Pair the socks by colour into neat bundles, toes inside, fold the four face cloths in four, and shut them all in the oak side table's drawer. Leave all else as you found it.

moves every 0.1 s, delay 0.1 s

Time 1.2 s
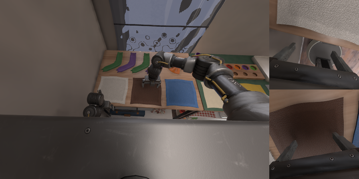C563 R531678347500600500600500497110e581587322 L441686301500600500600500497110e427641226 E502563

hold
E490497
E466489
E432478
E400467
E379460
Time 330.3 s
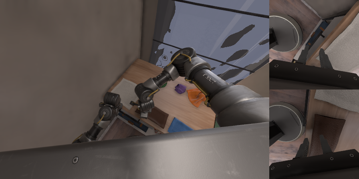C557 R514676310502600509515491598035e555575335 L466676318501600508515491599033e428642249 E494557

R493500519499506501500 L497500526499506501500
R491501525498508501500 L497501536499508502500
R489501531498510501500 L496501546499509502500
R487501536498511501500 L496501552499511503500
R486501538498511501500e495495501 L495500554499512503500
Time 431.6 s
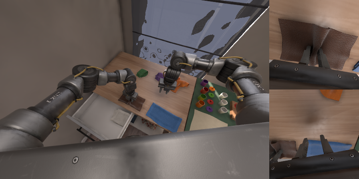C557 R553659346500600500596500472038e606577323 L490685342501600500588499452023e442584320 E494557

hold
L499502500500500501494
hold
hold
L499502500500500500490
L499502500500500500490
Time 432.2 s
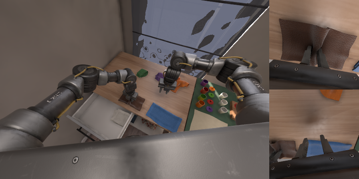C557 R553659346500600500596500472038e606577323 L490684342500600500588500452015e443584320 E494557

L499504499500500500493
L499504499500500500493
L499504500500500500494
L499504500500500500494
L499504499500500500494
hold
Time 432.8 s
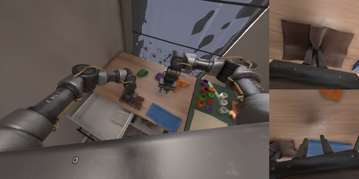C557 R553659346500600500596500472038e606577323 L490684342501600500588500452012e442584320 E494557

hold
L499500500499500501500
L499494500
L499486500e498488505
L500478500
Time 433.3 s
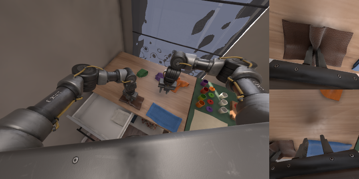C557 R553659346500600500596500472038e606577323 L490682342500600500588500452011e442581321 E494557

L500472499
L499468499
L497464500
L494464500
L488466500e485473507
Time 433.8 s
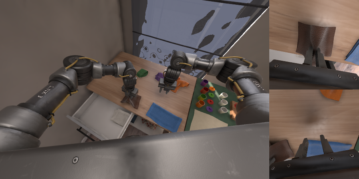C557 R553659346500600500596500472038e606577323 L489666342500600500588500452011e437571324 E494557

L483471500e484469507
L478482499e482477505
L477493498
L473498497
L470499497
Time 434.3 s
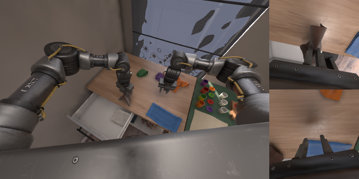C557 R553659346500600500596500472038e606577323 L480656341500600500588500452011e425562326 E494557

L466499497
L464499497
L462499497
L461500496e467495493
L460500496499500501500
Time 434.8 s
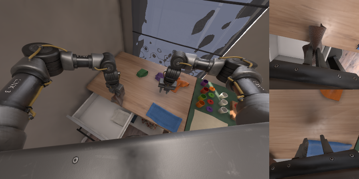C557 R553659346500600500596500472038e606577323 L462656340500600500588500452011e408561323 E494557

L461500497
L461500497
L462500498500500500500
L464500499
L465501500
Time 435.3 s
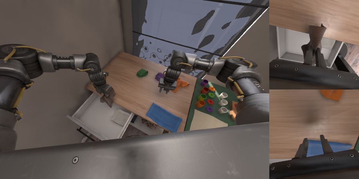C557 R553659346500600500596500472038e606577323 L442656339499600499588500452011e391559317 E494557

L465504500e475497487
L464506500
L463508500
L463510501
L464512501
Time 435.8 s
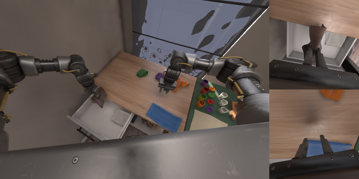C557 R553659346500600500596500472038e606577323 L423659339499600499588500452011e379560310 E494557

L466513501
L469514502
L471515503
L475516504501500500500
L478518505
